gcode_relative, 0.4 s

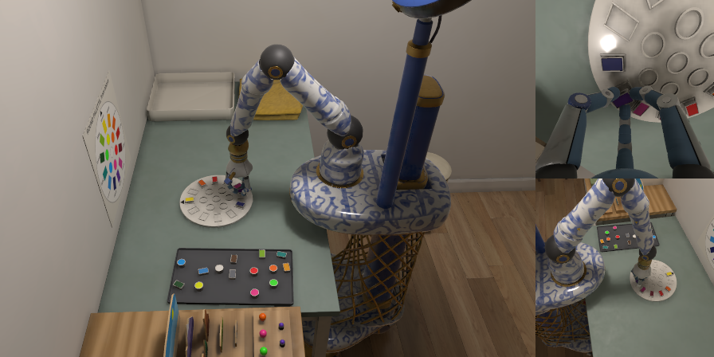R 401 -51 47, 0 1 -100, 58 -81 -1, 19, tips 0 -17 147, 14 9 147, -17 10 147. Base. Camera 348 1234 1262, -3 -74 -67, -100 4 0

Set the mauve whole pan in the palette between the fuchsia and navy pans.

G91 G1 X-0.9 Y0.6 Z-3.9 A0.0 B0.0 C0.0 S4.7
